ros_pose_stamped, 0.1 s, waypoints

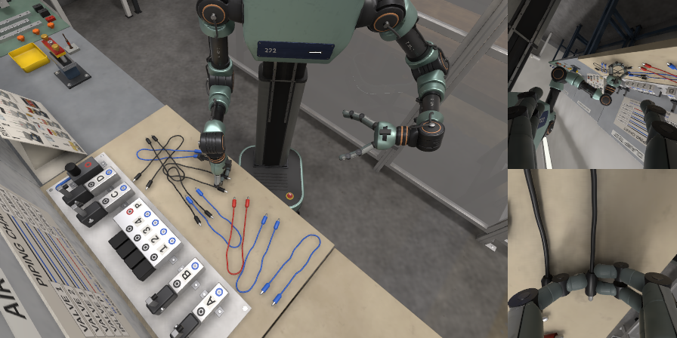R 346 -226 822, -1 8 -100, -97 24 3, 7, tips 0 -14 128, 12 10 129, -12 10 130. L 302 188 1064, -23 -91 -34, 93 -10 -36, 126, tips 0 75 145, 12 -74 147, -12 -74 147. Base. Camera 869 -109 1780, -51 0 -86, -4 100 2
right_pose: {position: {x: 0.3465, y: -0.2262, z: 0.8224}, orientation: {x: -0.617, y: 0.786, z: 0.033, w: 0.020}}
right_gripper: {position: 0.0065}
right_thumb: {thumb_x: 0.0000, thumb_y: -0.0136, thumb_z: 0.1279}
right_index: {index_x: 0.0115, index_y: 0.0100, index_z: 0.1290}
right_middle: {middle_x: -0.0115, middle_y: 0.0102, middle_z: 0.1295}
left_pose: {position: {x: 0.3020, y: 0.1881, z: 1.0640}, orientation: {x: 0.535, y: 0.621, z: -0.512, w: 0.255}}
left_gripper: {position: 0.1261}
left_thumb: {thumb_x: 0.0000, thumb_y: 0.0751, thumb_z: 0.1455}
left_index: {index_x: 0.0115, index_y: -0.0741, index_z: 0.1465}
left_middle: {middle_x: -0.0115, middle_y: -0.0741, middle_z: 0.1465}
base: {forward: 0.0000, left: 0.0000, turn_left: 0.000}

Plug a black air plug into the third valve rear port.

right_pose: {position: {x: 0.3764, y: -0.2662, z: 0.8820}, orientation: {x: -0.541, y: 0.837, z: 0.055, w: 0.057}}
right_gripper: {position: 0.0000}
right_thumb: {thumb_x: 0.0000, thumb_y: -0.0006, thumb_z: 0.1209}
right_index: {index_x: 0.0115, index_y: -0.0010, index_z: 0.1241}
right_middle: {middle_x: -0.0115, middle_y: -0.0018, middle_z: 0.1235}
left_pose: {position: {x: 0.3024, y: 0.1878, z: 1.0643}, orientation: {x: 0.536, y: 0.621, z: -0.512, w: 0.255}}
